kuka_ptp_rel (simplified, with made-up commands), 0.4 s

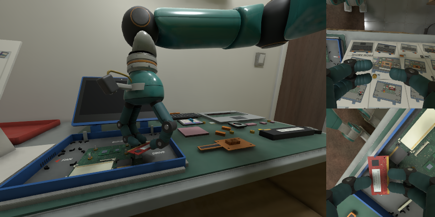R joints 111 48 -79 111 103 -85 44, 393 -41 48, -17 0 -98, 74 66 -13, 24, tips 0 -22 130, 12 18 131, -12 18 130. L joints 108 104 -52 119 118 -108 -42, 371 342 248, 0 1 -100, 1 100 1, 24, tips 0 22 129, 12 -20 131, -12 -20 130. Torso joints 401. Base. Camera 188 -24 164, 95 -25 -18, -25 -97 0

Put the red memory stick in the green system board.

R: PTP_REL {A1 3.86, A2 -13.10, A3 -1.83, A4 -12.60, A5 3.09, A6 0.60, A7 32.36}
R: GRIP(9.0)
L: GRIP(24.3)
